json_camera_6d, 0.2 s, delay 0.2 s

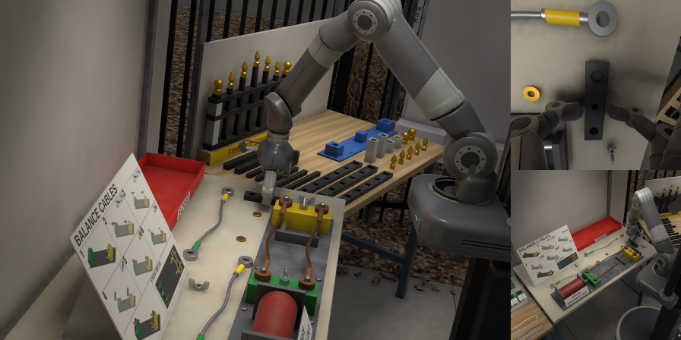R 39 73 2214, -12 89 45, 17 -43 89, 34, tips 0 -30 158, 30 124 157, 0 27 160, -30 125 157. Camera 1751, 13 -92 -38
{"arm": {"position": [0.039, 0.073, 2.214], "rotation": [-0.979, -0.181, 0.096, 0.167, -0.429, 0.888], "gripper": 0.034, "thumb": [0.000, -0.030, 0.158], "index": [0.030, 0.124, 0.157], "middle": [0.000, 0.027, 0.160], "ring": [-0.030, 0.125, 0.157]}}

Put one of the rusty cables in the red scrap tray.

{"arm": {"position": [0.042, 0.044, 2.194], "rotation": [-0.983, -0.167, 0.074, 0.141, -0.440, 0.887], "gripper": 0.034, "thumb": [0.000, -0.030, 0.158], "index": [0.030, 0.124, 0.157], "middle": [0.000, 0.027, 0.160], "ring": [-0.030, 0.125, 0.157]}}
